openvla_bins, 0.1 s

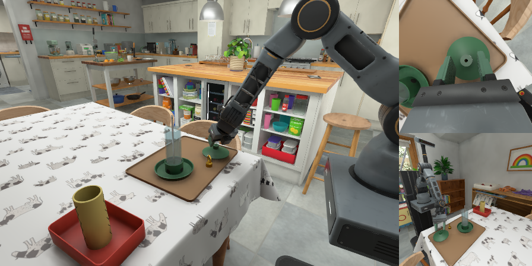R 73 32 859, -23 50 84, 94 -13 33, 46. Camera 444, 1 -92 -40

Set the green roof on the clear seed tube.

127 130 132 128 128 128 36
